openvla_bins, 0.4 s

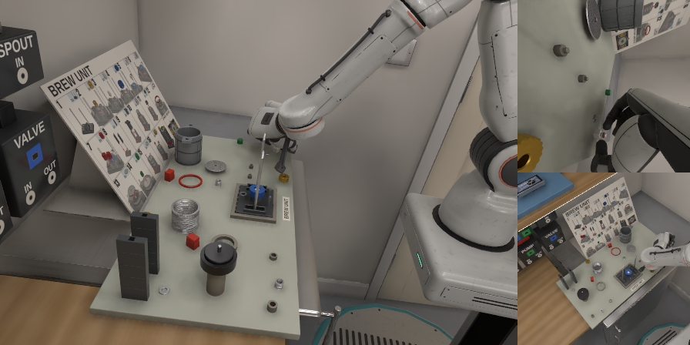R 58 -81 1058, 34 27 90, -83 -37 42, 11, tips 24 43 155, 25 90 157, 9 61 105, -14 57 94, -30 55 85. Base. Camera 1342, 12 -85 -51

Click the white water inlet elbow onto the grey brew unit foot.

127 135 132 127 131 129 21 128 128 128 128 128 128 128 128 128 128 128 128 128 128 128 128 128 128
